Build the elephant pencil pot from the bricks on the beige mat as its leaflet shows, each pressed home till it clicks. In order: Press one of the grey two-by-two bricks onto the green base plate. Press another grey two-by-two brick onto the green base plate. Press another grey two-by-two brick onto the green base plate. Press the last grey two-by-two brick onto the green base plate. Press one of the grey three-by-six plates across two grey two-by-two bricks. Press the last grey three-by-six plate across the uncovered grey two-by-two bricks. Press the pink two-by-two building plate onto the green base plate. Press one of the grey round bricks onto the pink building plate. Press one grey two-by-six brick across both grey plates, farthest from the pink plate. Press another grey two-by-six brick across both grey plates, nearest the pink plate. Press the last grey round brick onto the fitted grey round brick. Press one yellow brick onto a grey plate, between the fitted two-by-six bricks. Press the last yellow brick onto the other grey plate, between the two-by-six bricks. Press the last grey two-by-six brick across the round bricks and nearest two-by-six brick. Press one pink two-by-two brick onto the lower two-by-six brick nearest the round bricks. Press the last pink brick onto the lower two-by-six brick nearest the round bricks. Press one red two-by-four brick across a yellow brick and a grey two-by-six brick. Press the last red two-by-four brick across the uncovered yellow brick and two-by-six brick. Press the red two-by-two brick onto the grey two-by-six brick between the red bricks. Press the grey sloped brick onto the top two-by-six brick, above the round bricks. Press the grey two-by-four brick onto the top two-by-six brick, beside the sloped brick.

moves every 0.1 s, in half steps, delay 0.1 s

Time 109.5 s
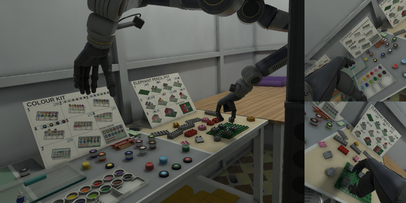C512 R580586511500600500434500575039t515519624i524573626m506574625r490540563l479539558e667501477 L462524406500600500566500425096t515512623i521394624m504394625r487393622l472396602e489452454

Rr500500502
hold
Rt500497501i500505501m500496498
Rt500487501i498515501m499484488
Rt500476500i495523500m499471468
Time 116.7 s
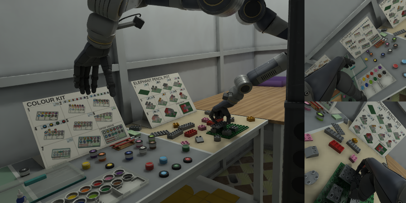C512 R577598527500600500433500575019t517523607i517570608m506545563r490543556l478542550e662513485 L462524406500600500566500425096t515512623i521394624m504394625r487393622l472396602e489452454

hold
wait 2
R502500500502494502500
R502502502501492504500
R502504500502494502500
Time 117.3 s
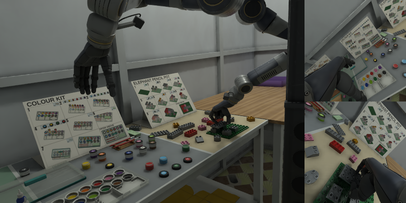C512 R577598527499600501431499573019t517523607i517570608m506545563r490543556l478542550e663513486 L462524406500600500566500425096t515512623i521394624m504394625r487393622l472396602e489452454

R500504500
R500504498
R502504498
R502504498
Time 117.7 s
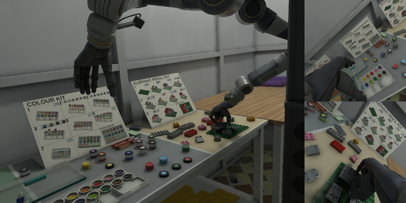C512 R576599527499600501430498571019t517523607i517570608m506545563r490543556l478542550e663513486 L462524406500600500566500425096t515512623i521394624m504394625r487393622l472396602e489452454

R502506500
R502508500
R502512498
R502514498
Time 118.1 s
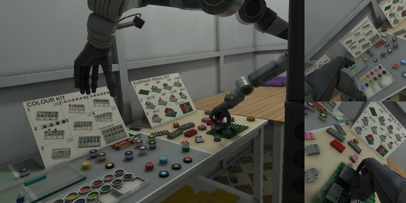C512 R577599527498600501430498572020t517523607i517570607m506545563r490543556l478542550e662513486 L462524406500600500566500425096t515512623i521394624m504394625r487393622l472396602e489452454

R502516498
hold
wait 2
R502508498
R502504498
